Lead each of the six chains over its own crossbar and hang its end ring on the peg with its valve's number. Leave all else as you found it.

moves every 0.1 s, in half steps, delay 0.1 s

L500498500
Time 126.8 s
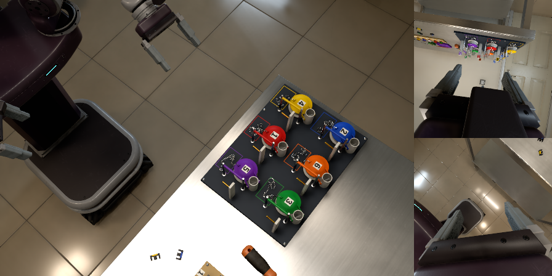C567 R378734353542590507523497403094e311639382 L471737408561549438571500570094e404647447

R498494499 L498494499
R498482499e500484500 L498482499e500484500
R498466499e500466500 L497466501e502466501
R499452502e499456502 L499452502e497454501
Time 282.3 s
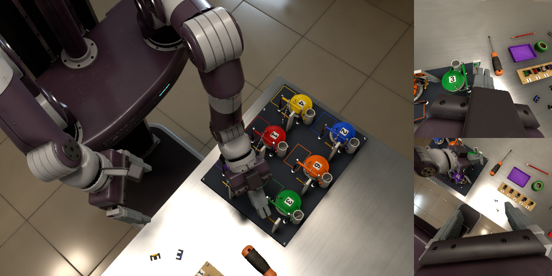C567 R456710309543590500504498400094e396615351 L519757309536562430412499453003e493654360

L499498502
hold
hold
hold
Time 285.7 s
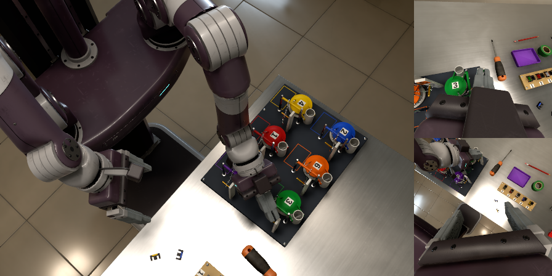C567 R456710309543590500504498400094e396615351 L524757307538562431412500452003e494654361

hold
L498500503500500500500
hold
L501498503
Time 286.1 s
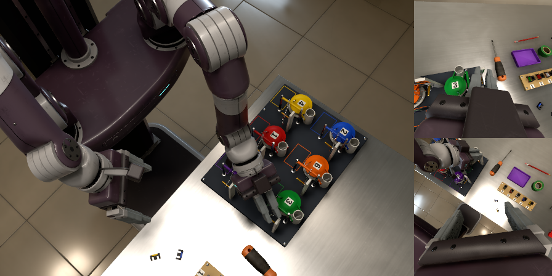C567 R456710309543590500504498400094e396615351 L524757307538562431413500451014e494654360

hold
hold
hold
L496494502
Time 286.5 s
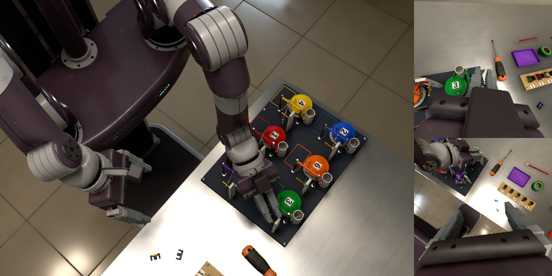C567 R456710309543590500504498400094e396615351 L524757307538562431413500451014e494654360

L492490505500502500500
L490482508502502501500
L488476511505502503504
L484474514511502505500
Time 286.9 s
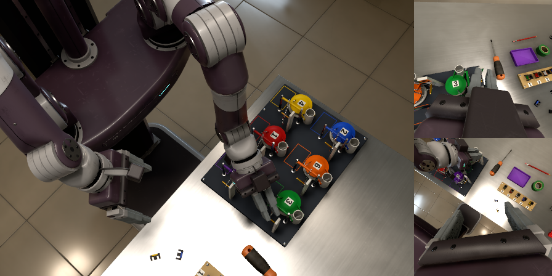C567 R456710309543590500504498400094e396615351 L523754308537563431412499452015e493652361

L480474516518502509507
L478474517523502512500
L476472518526502514523
L470466524523504512500
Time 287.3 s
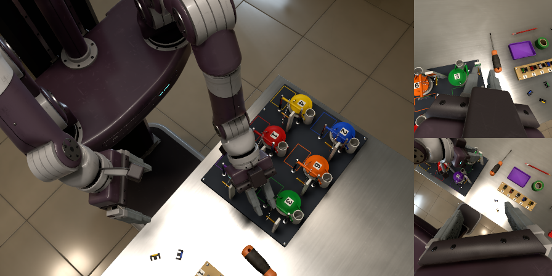C567 R456710309543590500504498400094e397615351 L519749311532574440412500453039e490643366

L465458530516504508533
L459450535510504504500
L456448536503506502516
L465458530502506501500
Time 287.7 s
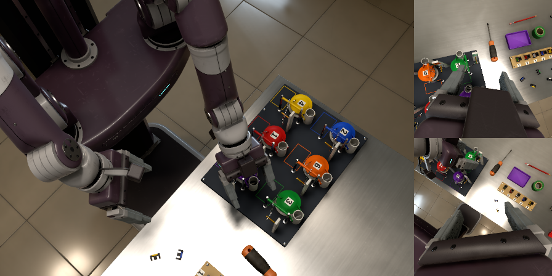C567 R456710309543590500504498400094e397615351 L511740317526581447410500456093e483633374

L478472519
L490486508
L496496502
hold
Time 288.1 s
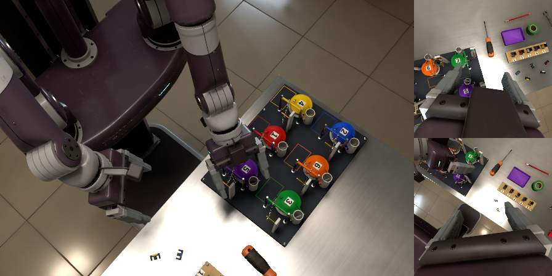C567 R456710309543590500504498400094e396615351 L507735321525581447409500458094e479627381

hold
hold
hold
hold
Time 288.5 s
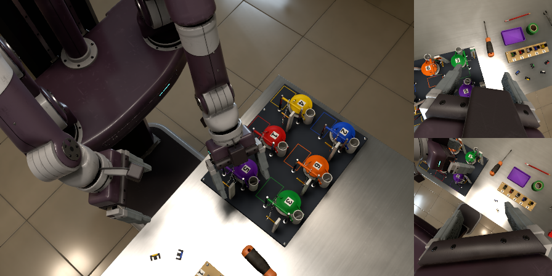C567 R456710309543590500504498400094e396615351 L507735321525581447409500458094e479627381

hold
hold
hold
hold
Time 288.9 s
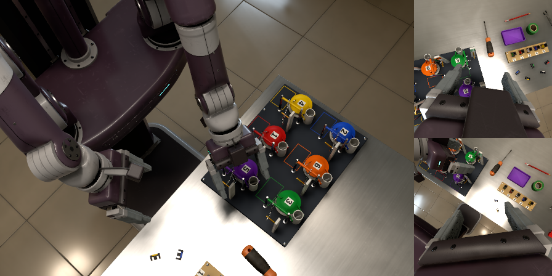C567 R456710309543590500504498400094e396615351 L507735321525581447409500458094e479627381

hold
hold
hold
hold
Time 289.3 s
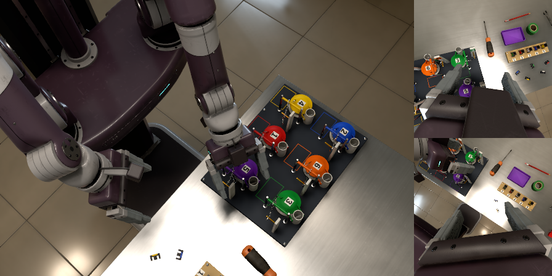C567 R456710309543590500504498400094e396615351 L507735321525581447409500458094e479627381

done
